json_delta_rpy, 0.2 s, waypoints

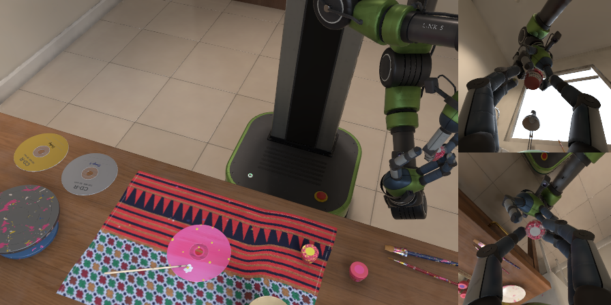R 442 324 116, -13 -3 -99, -85 51 9, 24, tips 0 -22 146, 12 20 146, -12 19 146. L 436 319 93, 9 18 98, 42 -90 12, 49, tips 0 33 146, 12 -31 147, -12 -35 147. Camera 1110 140 702, -64 -24 -73, -36 93 1

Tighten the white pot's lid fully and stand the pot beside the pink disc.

{"right": {"position": {"x": 0.7, "y": -1.9, "z": 8.0}, "rotation": {"roll": 0.1, "pitch": 0.0, "yaw": 0.1}, "grip": 0.06, "thumb": {"thumb_x": 0.0, "thumb_y": 9.5, "thumb_z": -2.9}, "index": {"index_x": 0.0, "index_y": -7.0, "index_z": -2.0}, "middle": {"middle_x": 0.0, "middle_y": -7.0, "middle_z": -1.9}}, "left": {"position": {"x": 0.1, "y": -0.6, "z": -1.1}, "rotation": {"roll": 0.3, "pitch": -0.1, "yaw": -0.1}, "grip": 0.37, "thumb": {"thumb_x": 0.0, "thumb_y": 0.3, "thumb_z": -0.1}, "index": {"index_x": 0.0, "index_y": 0.1, "index_z": -0.1}, "middle": {"middle_x": 0.0, "middle_y": 3.6, "middle_z": -0.6}}}
